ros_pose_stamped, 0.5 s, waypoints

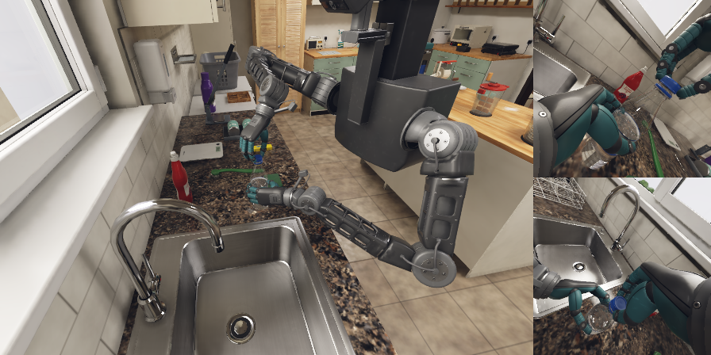R 419 -113 220, 0 0 -100, 95 31 0, 23, tips 14 26 124, 21 65 126, 4 63 125, -13 59 122. L 419 -111 102, -7 -96 -26, -100 7 0, 56, tips 15 -10 125, 21 -81 125, 4 -82 126, -13 -82 121. Base. Camera 709 564 648, -35 -74 -57, -89 45 -3
right_pose: {position: {x: 0.4194, y: -0.1133, z: 0.2202}, orientation: {x: -0.586, y: -0.810, z: -0.001, w: 0.003}}
right_gripper: {position: 0.0235}
right_thumb: {thumb_x: 0.0144, thumb_y: 0.0257, thumb_z: 0.1244}
right_index: {index_x: 0.0210, index_y: 0.0651, index_z: 0.1257}
right_middle: {middle_x: 0.0041, middle_y: 0.0634, middle_z: 0.1251}
right_ring: {ring_x: -0.0126, ring_y: 0.0589, ring_z: 0.1218}
left_pose: {position: {x: 0.4194, y: -0.1113, z: 0.1024}, orientation: {x: 0.541, y: -0.581, z: 0.413, w: 0.446}}
left_gripper: {position: 0.0561}
left_thumb: {thumb_x: 0.0153, thumb_y: -0.0104, thumb_z: 0.1246}
left_index: {index_x: 0.0210, index_y: -0.0814, index_z: 0.1255}
left_middle: {middle_x: 0.0040, middle_y: -0.0816, middle_z: 0.1256}
left_ring: {ring_x: -0.0129, ring_y: -0.0816, ring_z: 0.1215}
base: {forward: 0.0000, left: 0.0000, turn_left: 0.000}

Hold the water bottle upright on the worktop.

right_pose: {position: {x: 0.4182, y: -0.1134, z: 0.2182}, orientation: {x: -0.854, y: -0.521, z: 0.002, w: 0.004}}
right_gripper: {position: 0.0081}
right_thumb: {thumb_x: 0.0192, thumb_y: 0.0599, thumb_z: 0.1113}
right_index: {index_x: 0.0200, index_y: 0.0441, index_z: 0.1177}
right_middle: {middle_x: 0.0043, middle_y: 0.0544, middle_z: 0.1211}
left_pose: {position: {x: 0.4189, y: -0.1111, z: 0.1025}, orientation: {x: 0.541, y: -0.581, z: 0.412, w: 0.447}}
left_gripper: {position: 0.0413}
left_thumb: {thumb_x: 0.0171, thumb_y: -0.0373, thumb_z: 0.1205}
left_index: {index_x: 0.0208, index_y: -0.0657, index_z: 0.1235}
left_middle: {middle_x: 0.0038, middle_y: -0.0721, middle_z: 0.1243}
left_ring: {ring_x: -0.0127, ring_y: -0.0776, ring_z: 0.1209}
base: {forward: 0.0000, left: 0.0000, turn_left: -0.001}
